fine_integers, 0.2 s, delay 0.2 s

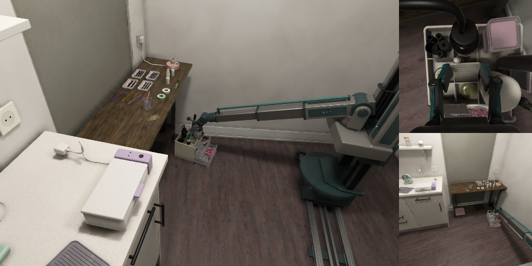R 1099 -153 220, 47 -8 -88, -17 -99 1, 51. Base. Camera 812 1473 1598, 10 -77 -64, -98 -19 8
109883,-15288,22028,29919,-2464,7512,5142,0,0,0

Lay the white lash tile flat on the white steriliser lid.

110126,-15300,24864,29916,-2459,7510,4766,0,0,0
